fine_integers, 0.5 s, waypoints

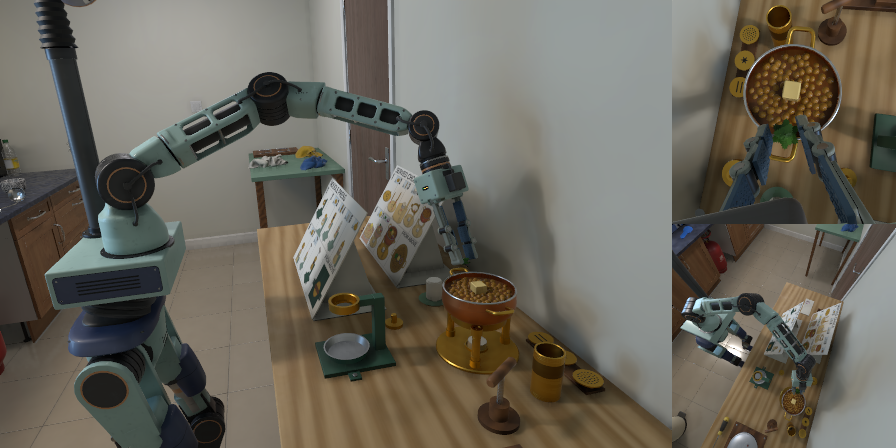R 714 -164 201, 16 -39 -91, -92 -40 1, 32. Base. Camera 297 -967 565, 17 93 -31, 98 -20 -6
71419,-16441,20129,23809,-15656,5246,3247,0,0,0

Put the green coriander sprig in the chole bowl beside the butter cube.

71793,-18846,18389,23815,-15649,5314,2913,-2,15,0
